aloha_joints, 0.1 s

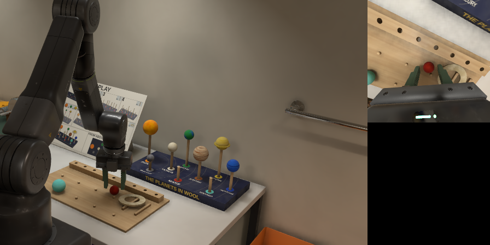R joints -19 54 99 2 23 -10, 514 92 42, 8 4 -100, 47 -88 0, 45. Torso joints 534. Base. Camera -483 -713 731, 82 46 -34, 51 -86 7
[-0.336, 0.938, 1.721, 0.028, 0.395, -0.178, 0.41, 0.534, 0.000, 0.000, 0.000]

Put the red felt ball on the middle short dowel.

[-0.336, 0.970, 1.717, 0.030, 0.366, -0.181, 0.41, 0.534, 0.000, 0.000, 0.000]
